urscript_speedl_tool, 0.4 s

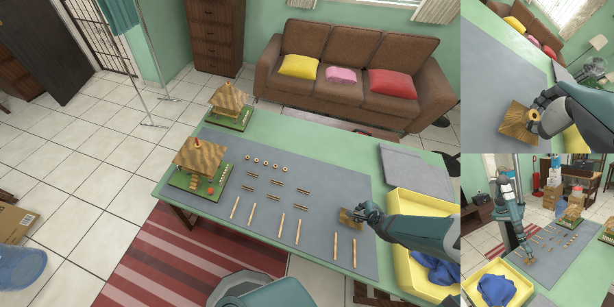R 514 738 216, 0 100 0, 66 0 75, 20, tips 15 30 124, 24 65 125, 7 65 125. Base. Head 72 54. Camera 803, 0 81 58, 100 0 0

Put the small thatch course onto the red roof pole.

speedl(in_tool([0.153, -0.060, -0.045, -0.01, 0.01, -0.29]), a=5)
rq_move(242)
set_thumb([0.000, 0.000, 0.000])
set_index([0.000, 0.000, 0.000])
set_middle([0.000, 0.000, 0.000])
set_base([0.000, 0.000, 0.000])
set_head([0.00, 0.00])
